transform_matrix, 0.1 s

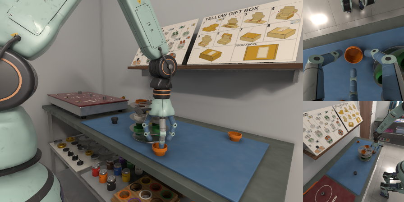R 354 -100 62, 0 0 -100, 68 73 0, 62, tips 0 -39 146, 34 19 147, -34 19 147. Base. Camera -63 -448 291, 72 68 -17, 69 -72 2
matrix: -0.733 0.680 0.001 0.354 0.680 0.733 -0.001 -0.100 -0.001 0.000 -1.000 0.062; gripper: 0.062; thumb: 0.000 -0.039 0.146; index: 0.034 0.019 0.147; middle: -0.034 0.019 0.147
base: 0.000 0.000 0.000

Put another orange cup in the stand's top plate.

matrix: -0.733 0.680 0.001 0.354 0.680 0.733 -0.002 -0.100 -0.002 -0.001 -1.000 0.051; index: 0.033 0.019 0.147; middle: -0.033 0.019 0.147
